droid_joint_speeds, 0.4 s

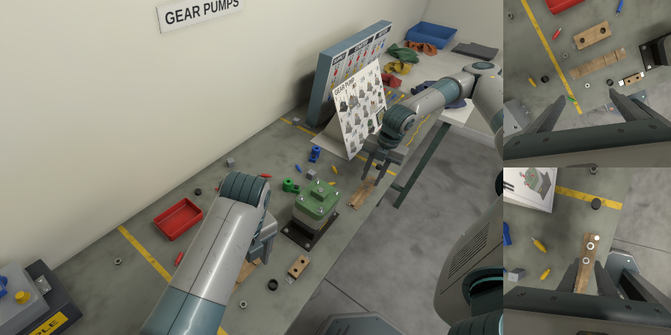R joints 91 67 -104 140 -100 81 -22, 393 -314 56, -1 0 -100, -100 -9 1, 36. L joints 101 61 -95 129 98 -90 53, 465 297 171, 0 -1 -100, -26 -96 1, 108. Torso joints 713. Base. Camera 271 525 777, 45 -57 -69, -76 -65 4

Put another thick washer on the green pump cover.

[0.00, -0.01, 0.00, 0.00, 0.00, 0.00, 0.00, 0.72, 0.00, 0.00, 0.00, 0.00, 0.00, 0.00, 0.00, 0.16, 0.000, 0.000, 0.000, 0.000]
